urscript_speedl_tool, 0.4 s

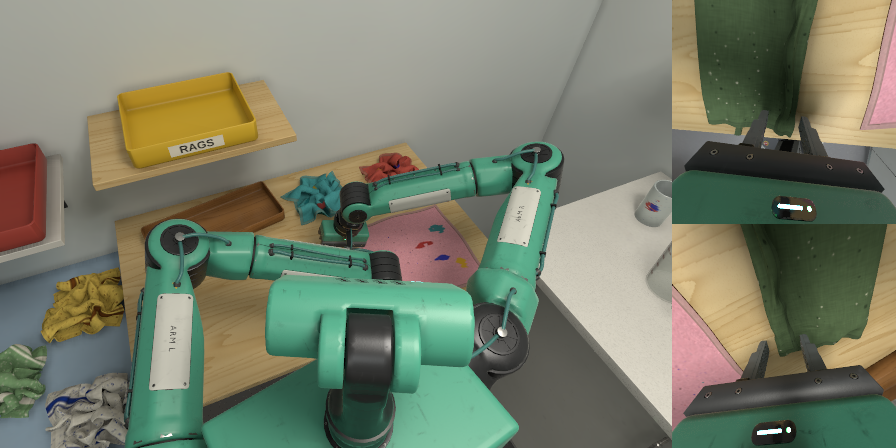R 1 894 692, -23 97 3, -96 -22 -17, 46. L 39 893 507, -26 96 6, 95 25 18, 46. Base. Camera 921, 0 74 67, 100 -1 0

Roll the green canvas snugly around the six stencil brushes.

speedl(in_tool([-0.001, 0.018, -0.012, 0.44, 0.03, -0.03]), a=5) # right
rq_move(148) # right
speedl(in_tool([0.000, -0.018, -0.011, -0.49, 0.00, -0.05]), a=5) # left
rq_move(149) # left
set_base([0.000, 0.000, 0.000])
